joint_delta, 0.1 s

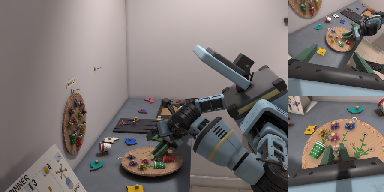R joints 106 19 -86 116 -153 69 66, 527 76 846, 65 48 -59, 59 -81 -1, 24. L joints 65 83 -3 113 124 -72 150, 465 341 1049, 40 -71 -58, -86 -50 1, 110. Torso joints 307. Base. Camera 352 1472 1506, 16 -95 -26, -99 -16 -1

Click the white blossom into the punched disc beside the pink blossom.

R520522522518535509487500 L501500499501499500501500 B500500500
